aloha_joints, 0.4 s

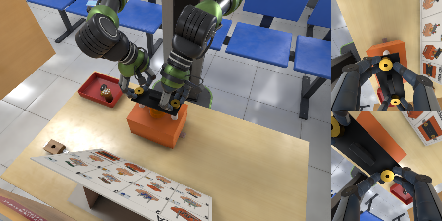R joints -17 16 79 38 -111 73, 500 -29 190, 0 0 -100, 68 -74 0, 26, tips 0 -22 145, 12 21 146, -12 21 147. L joints -14 1 99 8 -61 167, 520 95 191, 0 0 -100, 90 -43 0, 26, tips 0 22 145, 12 -21 147, -12 -21 146. Torso joints 805. Base. Camera 888 181 693, -54 -17 -82, -27 96 -2
[-0.251, 0.012, 1.733, 0.142, -1.059, 2.920, 0.21, 0.000, 0.022, 0.145, 0.012, -0.021, 0.147, -0.012, -0.021, 0.146, -0.291, 0.286, 1.383, 0.665, -1.933, 1.277, 0.20, 0.000, -0.022, 0.145, 0.012, 0.021, 0.146, -0.012, 0.021, 0.147, 0.805, 0.000, 0.000, 0.000]

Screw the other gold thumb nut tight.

[-0.183, 0.043, 1.696, 0.449, -1.200, 2.408, 0.12, 0.000, 0.016, 0.143, 0.012, -0.013, 0.145, -0.012, -0.015, 0.145, -0.274, 0.206, 1.491, 0.704, -1.698, 1.618, 0.12, 0.000, -0.014, 0.143, 0.012, 0.015, 0.145, -0.012, 0.014, 0.145, 0.805, 0.000, 0.000, 0.000]
